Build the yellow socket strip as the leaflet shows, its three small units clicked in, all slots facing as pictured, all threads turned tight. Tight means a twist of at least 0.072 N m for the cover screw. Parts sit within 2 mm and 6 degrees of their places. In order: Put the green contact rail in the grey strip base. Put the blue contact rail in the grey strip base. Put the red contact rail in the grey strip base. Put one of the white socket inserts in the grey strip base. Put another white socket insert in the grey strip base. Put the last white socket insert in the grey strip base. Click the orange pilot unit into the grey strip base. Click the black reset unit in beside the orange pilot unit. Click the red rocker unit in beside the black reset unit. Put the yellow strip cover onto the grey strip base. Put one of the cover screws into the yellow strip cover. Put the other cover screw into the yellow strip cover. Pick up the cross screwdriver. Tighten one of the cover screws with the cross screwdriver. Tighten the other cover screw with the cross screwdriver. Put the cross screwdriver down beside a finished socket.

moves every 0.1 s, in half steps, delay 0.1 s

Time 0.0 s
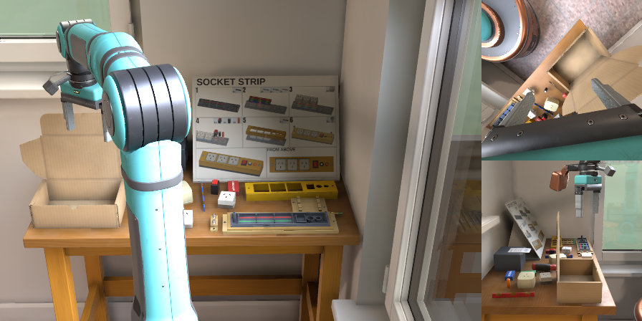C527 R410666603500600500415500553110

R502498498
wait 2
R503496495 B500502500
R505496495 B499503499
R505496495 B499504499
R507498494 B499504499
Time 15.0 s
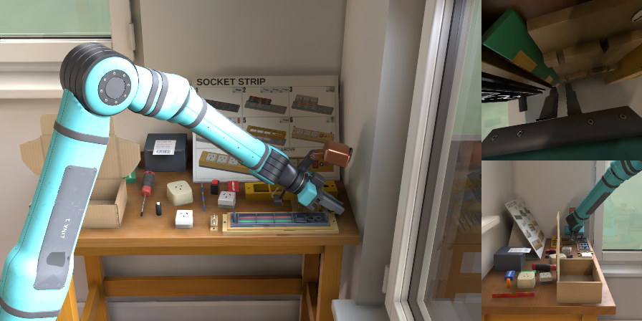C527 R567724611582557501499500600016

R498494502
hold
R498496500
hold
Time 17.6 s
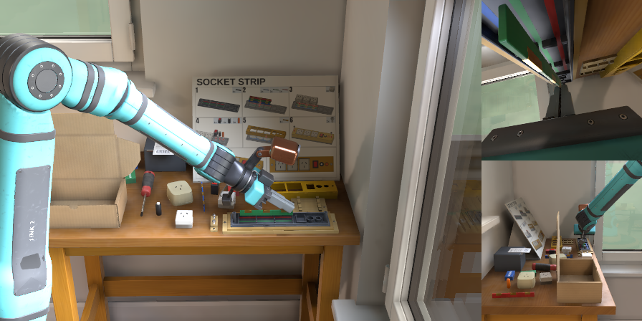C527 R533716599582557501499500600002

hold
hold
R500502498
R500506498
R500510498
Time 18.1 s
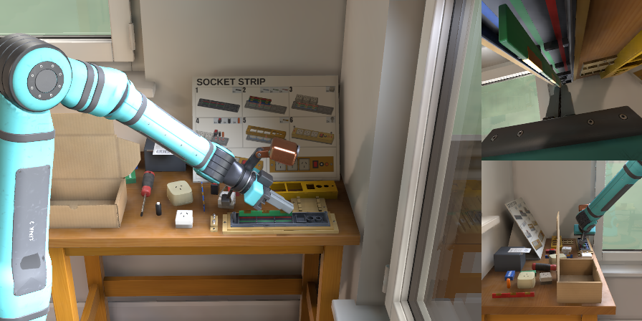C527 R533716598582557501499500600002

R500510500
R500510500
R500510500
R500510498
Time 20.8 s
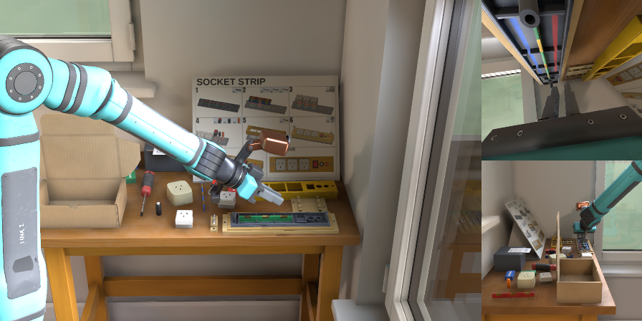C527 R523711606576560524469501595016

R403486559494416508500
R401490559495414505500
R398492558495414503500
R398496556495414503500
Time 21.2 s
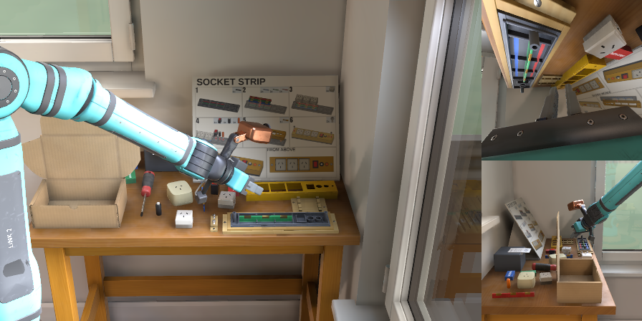C527 R508710615558563552432503573016

R397498554497414503500
R397502552498412502500
R395504551500412502500
R394506549500414502500
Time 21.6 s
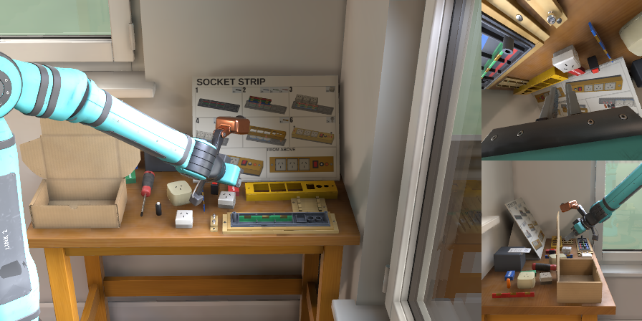C527 R495710623534565568409504542016

R400510545503420503500
R408514539503430505500
R427518531501446506500
R446522523501464506500
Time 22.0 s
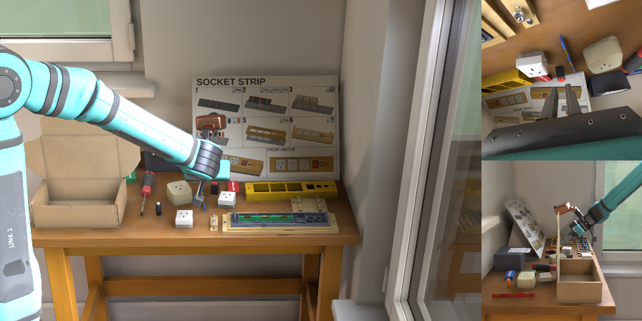C527 R480712630501565576400502499016

R466518514499480506500
hold
hold
hold
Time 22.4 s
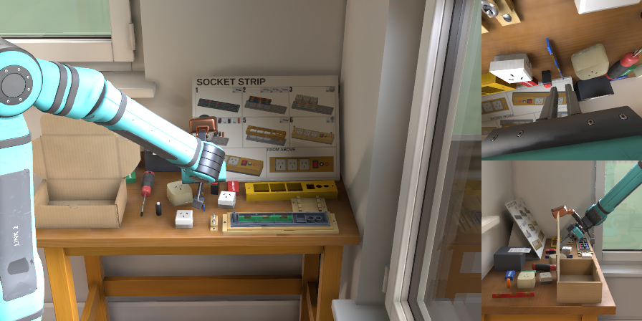C527 R476714632493565576400500491016

hold
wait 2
R498518500
R498536500502498498500
R496548501
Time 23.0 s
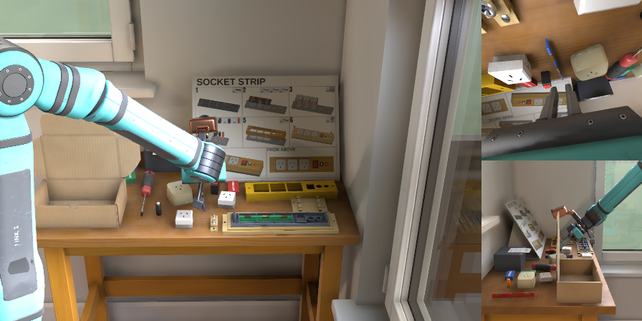C527 R475715632493565576400500491016

R498544500
R498532500
R498522500
hold
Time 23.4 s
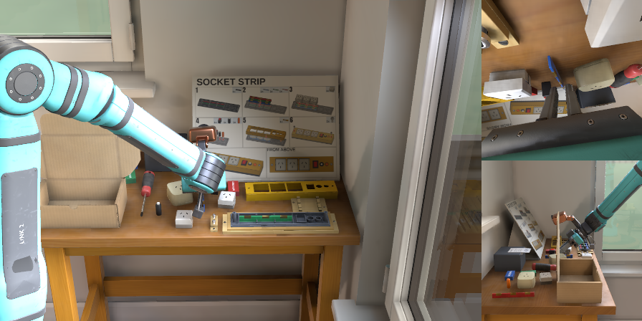C527 R475722632493564576401501490016

hold
R500500498
R500500498500500500485
hold
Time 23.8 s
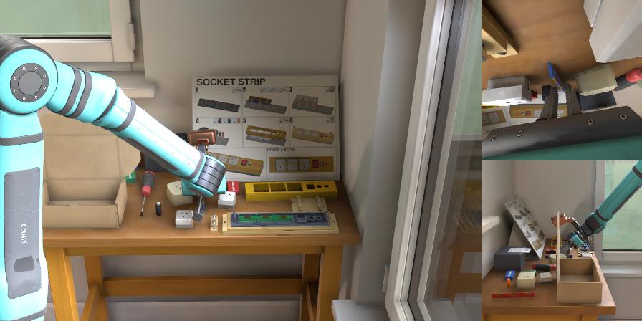C527 R475723632493564576401501490016

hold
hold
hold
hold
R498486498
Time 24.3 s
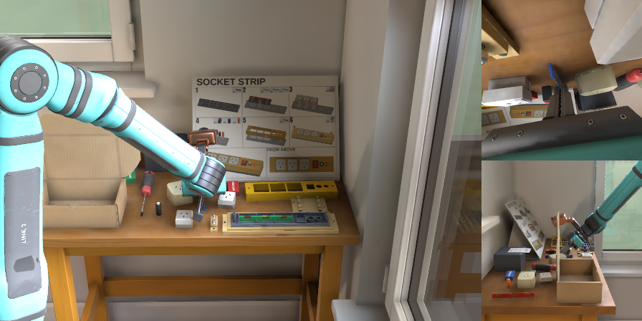C527 R475723632493564576401500490002

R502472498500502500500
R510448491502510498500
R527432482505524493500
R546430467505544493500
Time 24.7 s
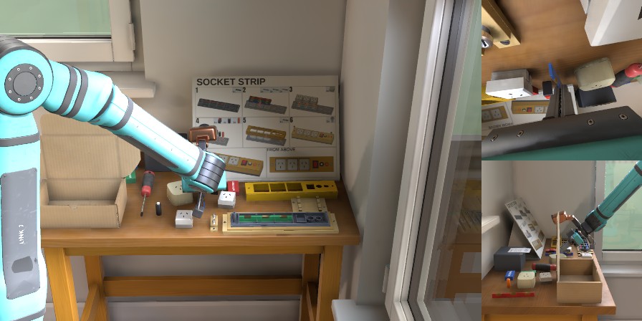C527 R477718632496564577400501494002

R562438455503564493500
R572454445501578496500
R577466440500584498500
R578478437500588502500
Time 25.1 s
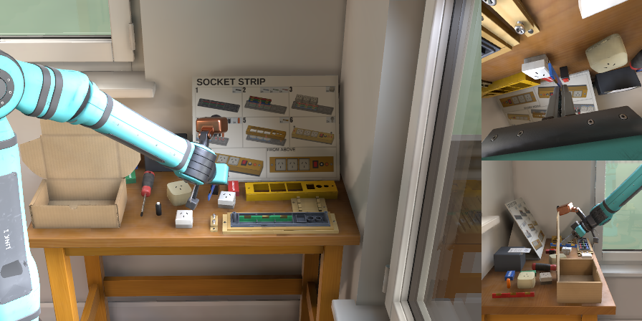C527 R485711626520563575403503523002

R578484435501588504500
R575490434503586503500
R573494434502584502500
R571500433502584502500
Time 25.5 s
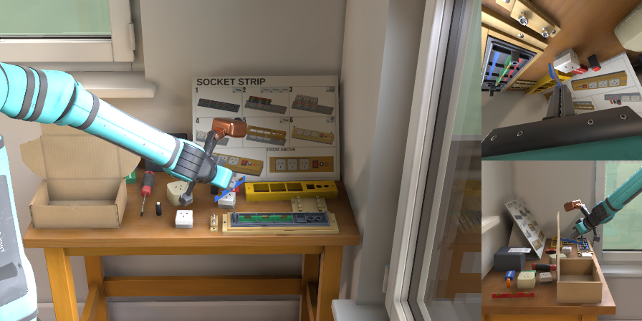C527 R497709616549563560422501562002

R570504431503586503500
R570510427503586503500
R571514424502586502500
R568520427500582500500
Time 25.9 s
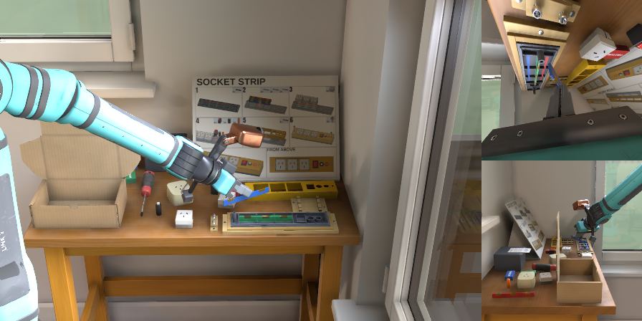C527 R507709606569563536456498590002

R563524433498576498500
R549530444496560501500
R535534457496542501500
R520528473496524501500
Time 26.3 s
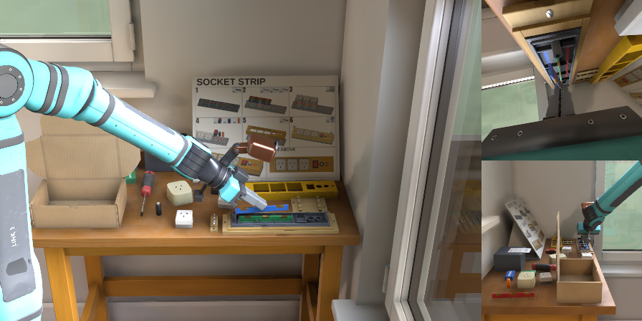C527 R516713596577564508491498600002

hold
hold
hold
hold
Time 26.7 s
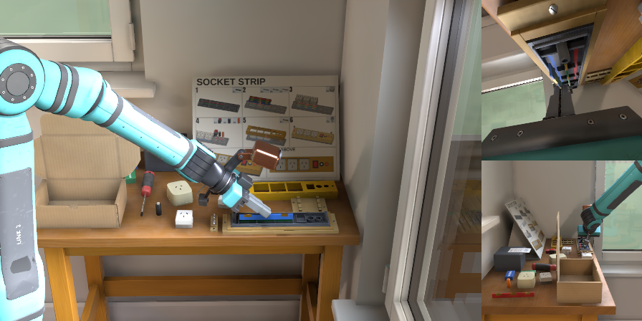C527 R518716594577564501499499600002

hold
R500500500
R500504500498500500500
R500508500
R500510498
R500510498
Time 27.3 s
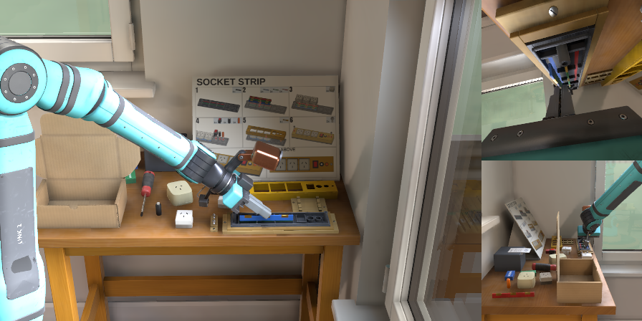C527 R519717594577564501499500600002

R500512498
R500512498
R498512500
hold
